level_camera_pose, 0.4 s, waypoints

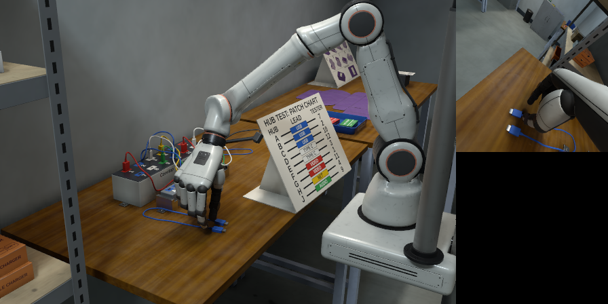R -50 637 1179, 3 100 4, -49 5 -87, 12, tips 22 43 177, 26 89 178, 6 62 106, -14 57 94, -30 55 84. Base. Camera 1560, 0 36 93, 100 -1 0
R488659545503600504451505413012t500500500i500500500m500500500r500500500l500500500 B500500500

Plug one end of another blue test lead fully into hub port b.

R491663544502600503444504417012i500501500m499500499
